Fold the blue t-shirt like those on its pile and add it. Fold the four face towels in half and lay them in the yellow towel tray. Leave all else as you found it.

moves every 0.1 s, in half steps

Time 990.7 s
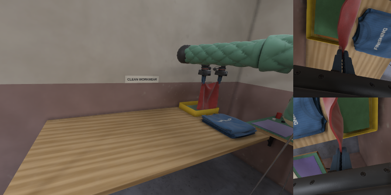C516 R694548590500600500461499592003e803470526 L643548568507600503540500408004e563486464

L500498497
hold
hold
hold
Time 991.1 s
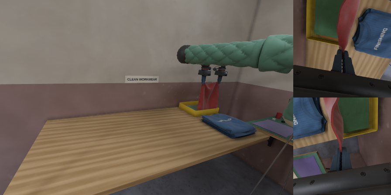C516 R694548590500600500460500592003e803470526 L643548568507600503540500408004e564486464

R498496496500500500500
hold
R500496497
hold
R497500500 L497500500
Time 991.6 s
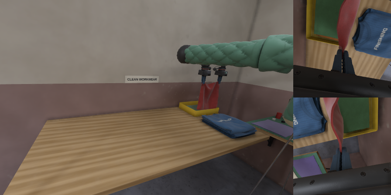C516 R694548590500600500460500592003e803470526 L643548568507600503540500408004e564486464

R495504503e470506512 L496504505
R491510511 L493510512
R489514520500500500500 L489516517
R488516521 L489518520
